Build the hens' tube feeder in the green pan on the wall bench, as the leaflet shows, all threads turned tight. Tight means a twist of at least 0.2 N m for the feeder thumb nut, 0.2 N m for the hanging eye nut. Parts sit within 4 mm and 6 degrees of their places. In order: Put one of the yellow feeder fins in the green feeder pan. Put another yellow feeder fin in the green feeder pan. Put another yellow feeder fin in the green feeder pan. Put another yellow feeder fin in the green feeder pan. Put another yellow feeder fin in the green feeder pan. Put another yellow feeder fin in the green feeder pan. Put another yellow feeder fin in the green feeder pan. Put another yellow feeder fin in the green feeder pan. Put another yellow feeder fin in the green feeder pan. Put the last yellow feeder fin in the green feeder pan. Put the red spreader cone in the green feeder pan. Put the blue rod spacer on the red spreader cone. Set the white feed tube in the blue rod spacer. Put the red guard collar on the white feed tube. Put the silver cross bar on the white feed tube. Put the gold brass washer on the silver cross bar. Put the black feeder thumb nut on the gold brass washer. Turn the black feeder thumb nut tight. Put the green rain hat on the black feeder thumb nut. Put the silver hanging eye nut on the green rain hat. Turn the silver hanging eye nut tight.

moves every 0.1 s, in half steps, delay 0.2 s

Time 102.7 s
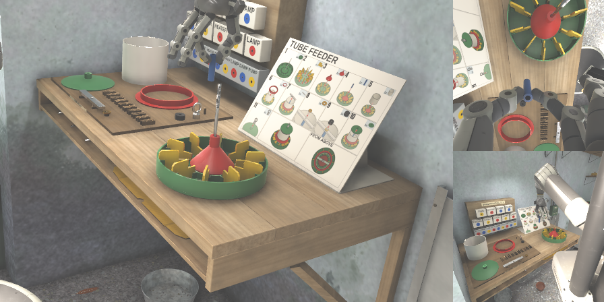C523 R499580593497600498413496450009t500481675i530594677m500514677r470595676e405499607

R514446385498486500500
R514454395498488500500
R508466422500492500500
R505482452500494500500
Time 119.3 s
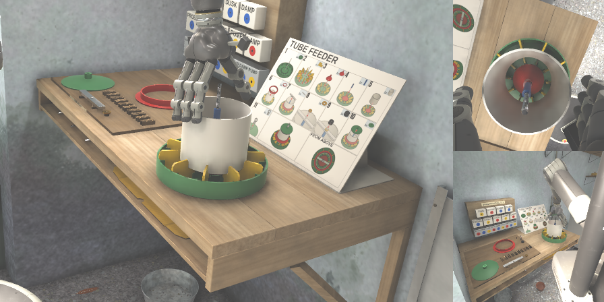C523 R502597558518598488435503424152t500396669i530598674m500598674r470598674e404494601

R472482575482498483500t500489492i500512491m500513491r500513491e426482561
R469498584480498483500t500482486i500520487m500520487r500520487
R467512596480498483500t500484487
R462526614482498483500
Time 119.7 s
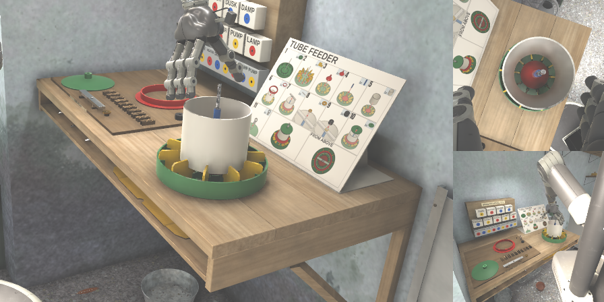C523 R497592573531592477436502423152t500391665i530608667m500608667r470608667e388490614

R459534623486498486500
R459538623488498488500i500501499
R459540621489498490500
R459542623491498493500
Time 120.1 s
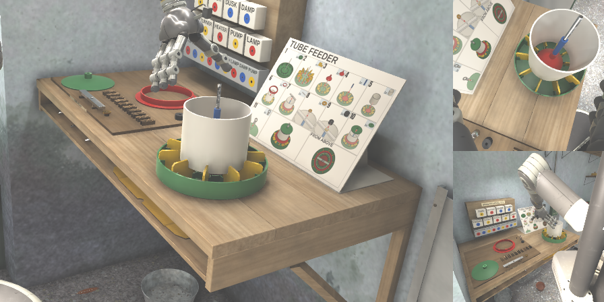C523 R488599599541585467438500422152t500381657i530619661m500618660r470618661e370501635

R459540623493498493500
R459538621495498495500
R457538621495498495500
R457536621497498495500
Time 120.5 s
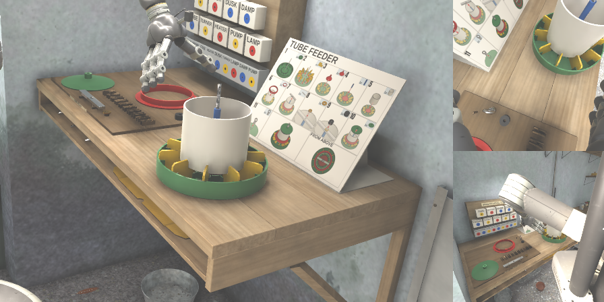C523 R479608627547580463439499421152t500380656i530619660m500618660r470618660e354518649

R457536623496496497500
R457534621498496498500
R457534621498496498500
R457534621498496498500
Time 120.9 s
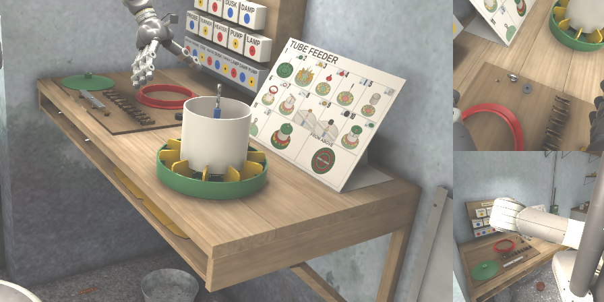C523 R469616654550578461440499420152t500380656i530619660m500618660r470618660e343533655

R457536619498498498500
R460534613498498498500
R468528592
R478522563500498498500
